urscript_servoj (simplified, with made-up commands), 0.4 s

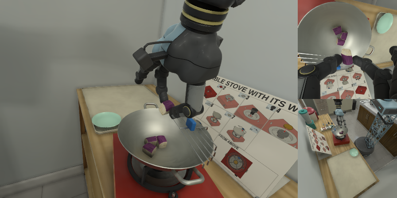R joints 37 66 60 113 -58 34 -64, 658 180 269, 1 39 -92, -42 83 35, 21, tips 0 -23 176, 30 101 173, 0 20 178, -30 101 174. Torso joints 757. Base. Camera 558 -128 415, 15 90 -41, 99 -11 12
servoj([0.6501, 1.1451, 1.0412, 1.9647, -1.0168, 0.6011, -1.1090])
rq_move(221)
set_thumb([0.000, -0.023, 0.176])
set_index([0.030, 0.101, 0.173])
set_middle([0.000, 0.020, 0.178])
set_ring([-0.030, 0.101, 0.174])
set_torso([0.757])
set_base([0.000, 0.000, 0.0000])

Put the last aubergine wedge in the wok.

servoj([0.6356, 1.1677, 1.0073, 1.9530, -1.0474, 0.5774, -1.0960])
rq_move(245)
set_thumb([0.000, -0.018, 0.174])
set_index([0.030, 0.101, 0.174])
set_middle([0.000, 0.012, 0.175])
set_ring([-0.030, 0.101, 0.173])
set_base([0.000, 0.000, 0.0001])
